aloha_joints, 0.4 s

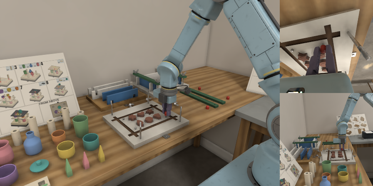R joints 13 37 17 119 -32 31 -77, 500 0 845, 0 -1 -100, -100 -1 0, 15. Torso joints 498. Camera -42 525 1251, 75 -53 -39, -58 -82 -1
[0.228, 0.648, 0.299, 2.079, -0.554, 0.548, -1.337, 0.20, 0.498]

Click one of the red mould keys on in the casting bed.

[0.227, 0.656, 0.297, 2.074, -0.554, 0.545, -1.335, 0.00, 0.498]
